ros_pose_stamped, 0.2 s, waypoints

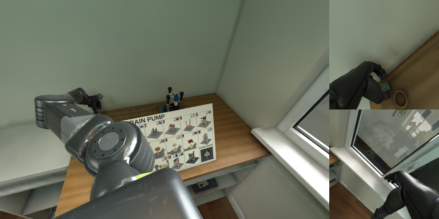R 439 -210 1310, 0 0 -100, 100 0 0, 96, tips 15 -12 123, 21 106 124, 4 106 125, -13 107 122, -28 104 102. L -107 878 898, 0 0 -100, -28 -96 0, 37, tips 15 -21 125, 23 -73 126, 6 -73 125, -10 -40 66, -22 -39 59. Base. Head 65 41. Camera 26 79 1484, 32 69 -65, 91 -42 0
right_pose: {position: {x: 0.4386, y: -0.2100, z: 1.3097}, orientation: {x: 0.707, y: 0.707, z: 0.000, w: 0.001}}
right_gripper: {position: 0.0960}
right_thumb: {thumb_x: 0.0150, thumb_y: -0.0120, thumb_z: 0.1231}
right_index: {index_x: 0.0211, index_y: 0.1057, index_z: 0.1242}
right_middle: {middle_x: 0.0040, middle_y: 0.1063, middle_z: 0.1253}
right_ring: {ring_x: -0.0125, ring_y: 0.1067, ring_z: 0.1216}
right_little: {little_x: -0.0281, little_y: 0.1044, little_z: 0.1022}
left_pose: {position: {x: -0.1074, y: 0.8781, z: 0.8977}, orientation: {x: -0.990, y: 0.143, z: 0.000, w: 0.000}}
left_gripper: {position: 0.0372}
left_thumb: {thumb_x: 0.0150, thumb_y: -0.0208, thumb_z: 0.1246}
left_index: {index_x: 0.0233, index_y: -0.0731, index_z: 0.1255}
left_middle: {middle_x: 0.0059, middle_y: -0.0729, middle_z: 0.1249}
left_ring: {ring_x: -0.0102, ring_y: -0.0401, ring_z: 0.0659}
left_little: {little_x: -0.0218, little_y: -0.0385, little_z: 0.0593}
base: {forward: 0.0000, left: 0.0000, turn_left: 0.000}
head: {pan: 1.136, tilt: 0.712}

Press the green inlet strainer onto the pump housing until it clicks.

right_pose: {position: {x: 0.4341, y: -0.2094, z: 1.3109}, orientation: {x: 0.707, y: 0.707, z: 0.000, w: 0.000}}
left_pose: {position: {x: -0.1104, y: 0.8793, z: 0.8968}, orientation: {x: -0.990, y: 0.144, z: -0.001, w: 0.001}}
left_gripper: {position: 0.0370}
left_thumb: {thumb_x: 0.0148, thumb_y: -0.0203, thumb_z: 0.1247}
left_index: {index_x: 0.0243, index_y: -0.0726, index_z: 0.1252}
left_ring: {ring_x: -0.0103, ring_y: -0.0402, ring_z: 0.0653}
left_little: {little_x: -0.0214, little_y: -0.0388, little_z: 0.0586}
base: {forward: -0.0256, left: 0.0042, turn_left: 0.000}
